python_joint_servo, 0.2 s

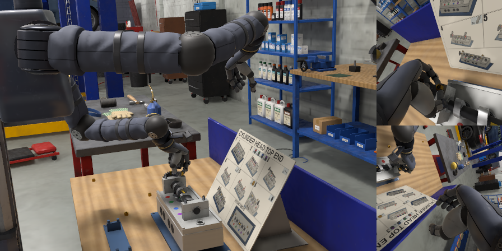R joints 84 26 -75 68 109 -70 -82, 640 -50 1234, 37 12 -92, -38 92 -4, 44, tips 15 17 124, 21 76 126, 4 76 125, -12 77 122, -27 78 110. L joints 18 15 -50 98 -14 -97 87, 472 117 927, 0 0 -100, -75 -66 0, 4, tips 18 -31 107, 19 -57 108, 7 -44 74, -10 -40 66, -22 -39 59. Torso joints 900. Base. Camera 53 -1274 1452, 30 92 -23, 95 -32 -5
right.servo_j([1.471, 0.445, -1.309, 1.186, 1.896, -1.219, -1.439])
right.gripper.move(0.044)
right.move_thumb(0.015, 0.017, 0.124)
right.move_index(0.021, 0.076, 0.126)
right.move_middle(0.004, 0.076, 0.125)
right.move_ring(-0.012, 0.077, 0.122)
right.move_little(-0.027, 0.078, 0.110)
left.servo_j([0.308, 0.255, -0.865, 1.709, -0.249, -1.702, 1.514])
left.gripper.move(0.004)
left.move_thumb(0.018, -0.031, 0.107)
left.move_index(0.019, -0.057, 0.108)
left.move_middle(0.007, -0.044, 0.074)
left.move_ring(-0.010, -0.040, 0.066)
left.move_little(-0.022, -0.039, 0.059)
torso.move(0.900)
base.move(0.000, 0.000, 0.000)

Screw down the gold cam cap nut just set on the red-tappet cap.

right.servo_j([1.471, 0.445, -1.309, 1.186, 1.896, -1.219, -1.438])
right.move_thumb(0.015, 0.016, 0.124)
right.move_index(0.021, 0.077, 0.126)
right.move_middle(0.004, 0.077, 0.125)
right.move_ring(-0.012, 0.076, 0.122)
right.move_little(-0.027, 0.079, 0.110)
left.servo_j([0.323, 0.405, -0.926, 1.799, -0.119, -1.481, 1.300])
left.gripper.move(0.002)
left.move_thumb(0.018, -0.033, 0.106)
left.move_index(0.019, -0.055, 0.108)
left.move_middle(0.007, -0.043, 0.074)
left.move_little(-0.021, -0.039, 0.059)
